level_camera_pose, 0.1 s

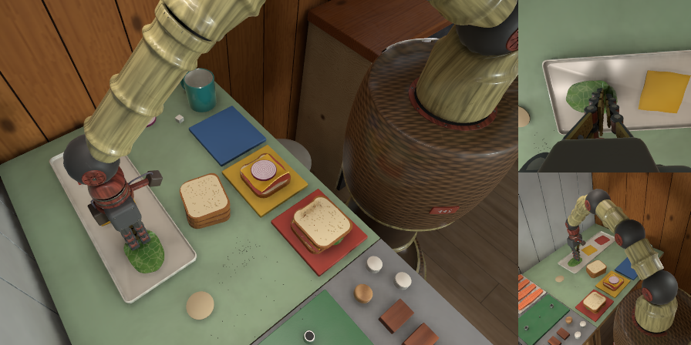R -270 733 364, -1 100 0, -59 -1 81, 2. Base. Camera 759, 0 80 59, 100 0 0
R433683341499600500441499581002 B500500500

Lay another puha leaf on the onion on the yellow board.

R433683341499600500441499581000
